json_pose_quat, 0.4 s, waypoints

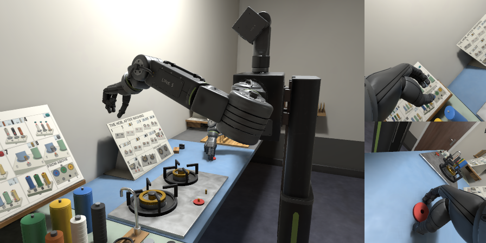R 330 -399 12, 0 0 -100, -1 100 0, 54, tips 12 6 105, 20 72 105, 5 72 105, -8 33 55, -18 33 50. L 439 380 406, 34 -9 -94, -91 24 -35, 22, tips 13 -22 104, 20 -56 105, 5 -56 105, -8 -34 55, -18 -33 50. Base. Camera -47 1081 555, 35 -91 -21, -93 -36 0
{"right": {"position": [0.330, -0.399, 0.012], "rotation": [0.002, -0.005, 1.000, 0.000], "gripper": 0.054, "thumb": [0.012, 0.006, 0.105], "index": [0.020, 0.072, 0.105], "middle": [0.005, 0.072, 0.105], "ring": [-0.008, 0.033, 0.055], "little": [-0.018, 0.033, 0.050]}, "left": {"position": [0.439, 0.380, 0.406], "rotation": [0.110, -0.599, 0.781, -0.140], "gripper": 0.022, "thumb": [0.013, -0.022, 0.104], "index": [0.020, -0.056, 0.105], "middle": [0.005, -0.056, 0.105], "ring": [-0.008, -0.034, 0.055], "little": [-0.018, -0.033, 0.050]}, "base": [0.000, 0.000, 0.000]}

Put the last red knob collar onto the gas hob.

{"right": {"rotation": [0.002, -0.005, 1.000, -0.001], "gripper": 0.050, "thumb": [0.013, 0.009, 0.105], "index": [0.020, 0.069, 0.105], "middle": [0.005, 0.069, 0.105], "ring": [-0.008, 0.034, 0.054]}, "left": {"position": [0.440, 0.380, 0.406], "gripper": 0.021, "middle": [0.005, -0.057, 0.105]}}
